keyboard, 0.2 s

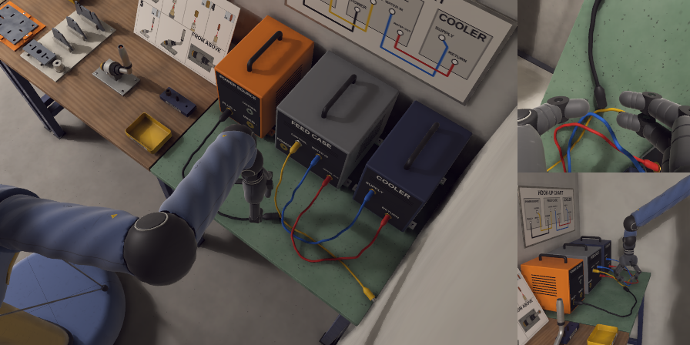R 0 1373 579, 12 99 -3, 18 0 98, 36, tips 0 -30 159, 15 29 159, -15 28 160. Base. Camera 2281, -1 90 45, 100 1 0

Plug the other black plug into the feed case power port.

> f9 B 0 0 -0.1
